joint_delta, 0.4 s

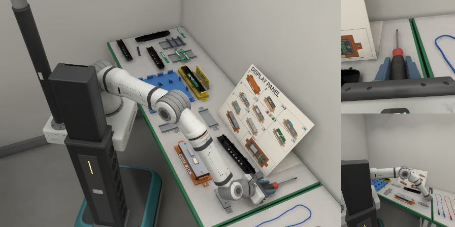R joints 121 75 64 90 52 48, -182 -739 18, 46 -75 -47, -85 -52 0, 33. Torso joints 543. Base. Camera -924 -444 1127, 70 10 -70, 15 -99 0

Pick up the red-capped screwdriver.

R500482511493500507467 B500500500
